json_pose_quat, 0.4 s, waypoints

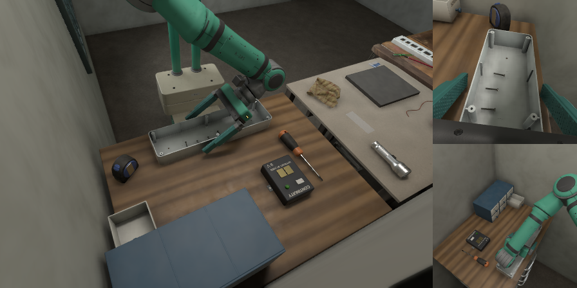R 496 -215 31, 7 -82 -57, -100 -9 0, 128. Camera 955 -360 613, -55 25 -80, 35 94 6
{"arm": {"position": [0.496, -0.215, 0.031], "rotation": [0.313, 0.655, -0.597, 0.341], "gripper": 0.128}}

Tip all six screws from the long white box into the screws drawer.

{"arm": {"position": [0.497, -0.215, 0.029], "rotation": [0.311, 0.656, -0.596, 0.342]}}
